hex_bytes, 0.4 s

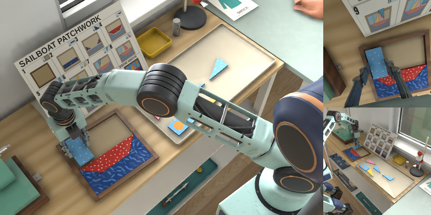R -288 1124 606, 1 100 0, 78 -1 63, 52. Base. Camera 1177, -1 83 56, 100 1 0

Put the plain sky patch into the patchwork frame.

80C7D5803800800800A41800800800
